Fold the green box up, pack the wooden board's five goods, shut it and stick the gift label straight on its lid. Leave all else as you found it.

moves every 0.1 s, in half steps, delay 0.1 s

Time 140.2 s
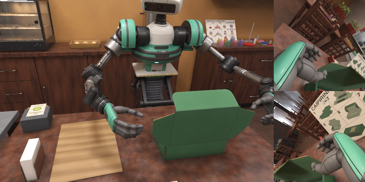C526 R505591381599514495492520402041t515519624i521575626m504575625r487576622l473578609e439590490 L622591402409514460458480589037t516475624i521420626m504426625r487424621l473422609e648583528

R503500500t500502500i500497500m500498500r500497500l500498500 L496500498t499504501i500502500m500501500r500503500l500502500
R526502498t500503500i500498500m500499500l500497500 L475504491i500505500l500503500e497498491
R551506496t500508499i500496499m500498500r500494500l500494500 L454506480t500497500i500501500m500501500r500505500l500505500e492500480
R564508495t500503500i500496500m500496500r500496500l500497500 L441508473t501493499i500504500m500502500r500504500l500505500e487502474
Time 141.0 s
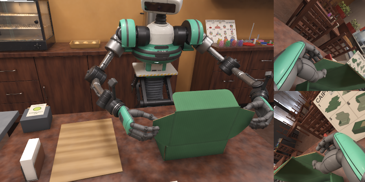C526 R519594380599514495492520402028t515525624i521568625m504568625r487567622l473570609e445592487 L610593396409514460458481589029t515474624i521430626m504431625r487433621l473429609e645584522

Rt500505500i500495500m500495500r500495500l500495500 Lt500497500i500506500m500505500r500505500l500505500
Rt500505500i500495500m500495500r500495500l500495500 Lt500497500i500506500m500505500r500505500l500505500
Rt500504500i500495500m500495500r500495500l500495500 Lt500496500i500506500m500505500r500505500l500505500
Rt500504500i500495500m500495500r500495500l500495500 Li500506500m500505500r500505500l500505500
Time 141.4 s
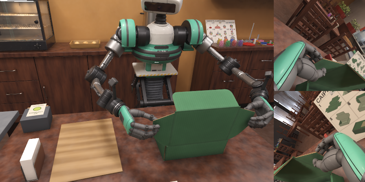C526 R519593380599514495492520402017t515530624i521562626m504562625r487561622l473564609e445592487 L610593396409514460458481589019t515471624i521437626m504437625r487439621l473436609e645584522

Rt500505500i500495500m500495500r500495500l500495500 L500500503t500496500i500506500m500505500r500505500l500505500
Ri500494500m500495500r500495500l500495500 Lt500496500i500506500m500505500r500505500l500505500
Rt500505500i500494500m500495500r500495500l500495500 Lt500496500i500506500m500505500r500505500l500506500
Rt499500500i500494500m500495500r500499500l500494500 Lt500496500i500506499m500505500r501500500l500506500
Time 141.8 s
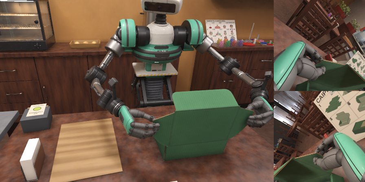C526 R519593380599514495492520402007t515534625i521555626m504556625r487555622l473558609e445592487 L610593396409514460458481589007t515466624i521445626m504443625r487444622l473442610e645584522

Rt500502500i500497500m500497500r500499499l500495500 Lt500498500m500505500r500499500l500500499
Rt500506498i500498498m500500499r500498499l500495500 Lm500500499r500501499l500502499
Rt501511497i499496498m500500499 Lt500493498i500503499m500499499r500501499
R500500503500502500500t501513496i499496498m500499499 L499498501500498500500t501489496i500505498m500500498l500501500
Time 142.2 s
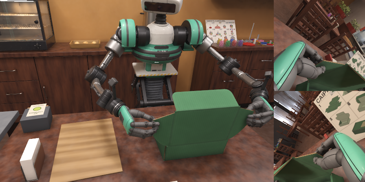C526 R519593380599514495492519402002t515535625i521550625m504553625r487555622l472553610e445592487 L610593396409514460458481589002t515465625i521449625m504447625r487445622l472444609e645584522

R500500514499510501500r501498499 L495498513500490497500r500501500l501501500
R501498527498516504500t501513496i500495498m500498499r501497499l500497499 L491498525500484497500t501490497i499506498m500502500
R502498534498518504500e455486528 L488496531499482496500
R503498533500516503500r500498499 L488498528500484497500i499507498r500503499
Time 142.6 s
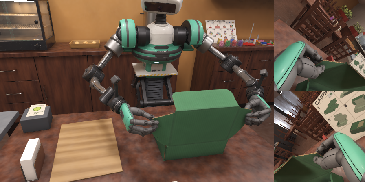C526 R519593382598516489486518403000t515536624i520550625m504553625r487554622l473553610e441591489 L609593398412516455452482586000t516463624i521449625m504446624r487445622l472444609e649581526

R506498527499514501500r500498499 L485498525500488497500m500503499l501502499
R509500522499516501500 L478496521500486497500i500507497
R512500522500518503500e523540530 L475496515499482496500
R516500523498522504500i499494498e541554535 L477496513499476496500
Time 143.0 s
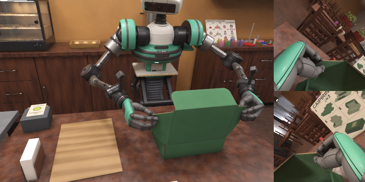C526 R519593388595518476473515405000t516538624i521551625m504553624r487554622l472551610e437592495 L607592404419519444442484580000t515462624i521449626m504447625r487446621l473445609e653578531

R516500523498526504500 L478496512497474494500i499508497l500499500
R515502522498528504500t500510497i499492497m500497499 L480496514497470494500
R515504522498530504500 L480498514497470494500
R521504522497532506500 L474498513497468494500
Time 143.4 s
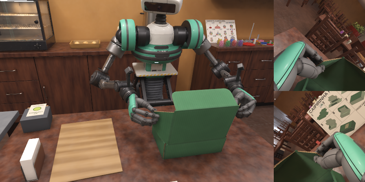C526 R521592392589521459456512411000t516538624i521552626m504553624r487553621l472550609e447603503 L604592407432521430427488568000t515462624i521449626m504447625r487447621l473445609e640596537

R528506523496534507500 L469498510499466493500e397568504
R533508524497538508500e619544547 L463498510499462493500e385560498
R535508522498540507500t499510497i500493498m501498500e611530542 L462498509497460491500e381550496
R536508521498536507500e591518530 L462498506497462491500e393538491
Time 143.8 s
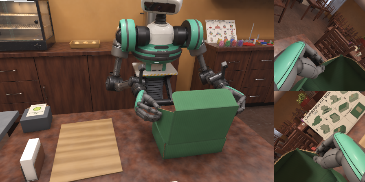C526 R524591396577522440438507422000t517538624i521552626m504552624r488552621l472550609e467613513 L599592409448523417414492551000t515463624i521448626m504448624r487447621l473444609e621609539

R536510515498530507500e567508516 L463500502499468493500e425520485
R536510510498526507500t497509497i499492497m500498499e549502503 L463500499500474494500e454508480
R537510507500524506500e538498494 L463500496500476494500e461502476
R531516518498522504500e516500496 L464508509499480496500e461506493
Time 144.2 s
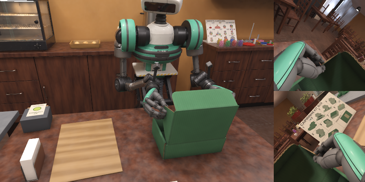C526 R530591399559524423420501440000t517538625i521553626m505552625r488552621l472550609e481616517 L593591410473524407404498528001t516463624i521447626m504448625r487447621l473444609e605614536

R514530539500516503500e478502509 L471522533499486496500t499491497l500499500e470510526
R501548557500508503500e443502521 L477540554499492499500e487510556
R492560562499502501500e427498528 L483554560
R488570555497500500500e432496539 L490566556497500500500
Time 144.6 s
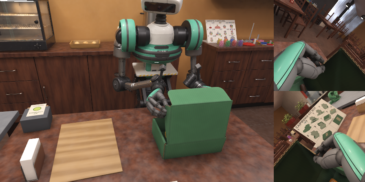C526 R531596408550523416414499449001t516538625i521555627m504553625r488552621l472550609e478616519 L589596418483523404402501517003t514464624i521446627m504447625r487447621l473444609e600616540

R482578545494498500500e446496548 L499576548496502498500
R483570532494498500500e462496541 L505568537496502498500
R492544515i499490496 L504542519
L500516503500502500500
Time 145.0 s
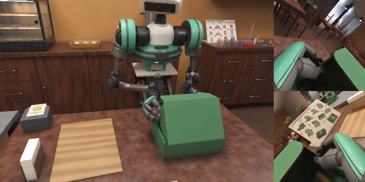C526 R528608417550519415414497449000t514538624i521553626m504553625r488552621l472550609e467615527 L589608427483519403402502518001t514463624i521447626m504448624r487447621l473443609e602615554

hold
Lt503491498m500501500l500499500
Lt501495499i500506498
L499506493t500499500i500501500m500500499l500501500
Lt500501500i500499500m500499500r500499500l500499500
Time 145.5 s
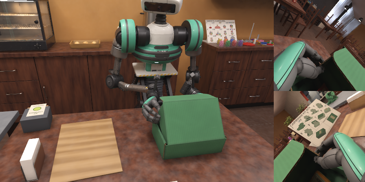C526 R528609417550518415414497449000t514538624i521553626m504553625r488552621l472550609e466615528 L589609427483519403402502518002t514464624i521446626m504448625r487447621l473443609e603615555

L499506493t500502500i499499500m500498500r500498500
Lt500502499i500496500m500497500r500497500l500497500
Lt500502499i500496500m500497500r500496500l500497500
L504502507t500508500i500486500m500491501r500491500l500492500
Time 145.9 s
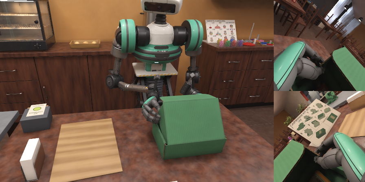C526 R528609417550518415414497449000t514538624i521553626m504553625r488552621l472550609e466615528 L588609427482519403402502518005t514466624i521446627m504446624r487446621l473442609e602615554

Rt501509497i499490496 L508496529t500513501i500481498m500487501r500488501l501490501
L510492548t501510501i500480495m500487501r500488501l500490500
L511490556t501504500i500490497m500492500r500492501l500493500
L510490546i501500500r500496500
